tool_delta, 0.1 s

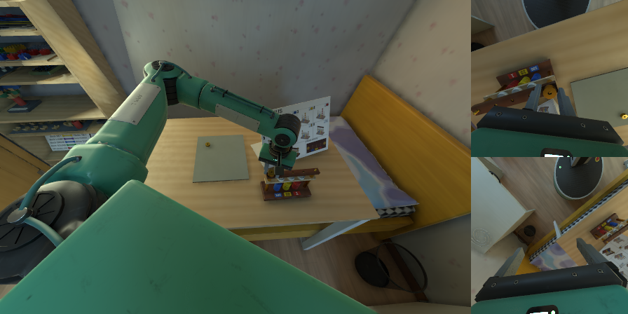R 517 197 21, 0 100 0, -89 0 45, 110. L 136 498 327, -1 100 0, -92 -1 39, 34. Base. Head 27 51. Camera 660, 0 78 63, 100 0 0

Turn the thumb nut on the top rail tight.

R500500500500500500500 L499500500500499449500 B500500500 E499500
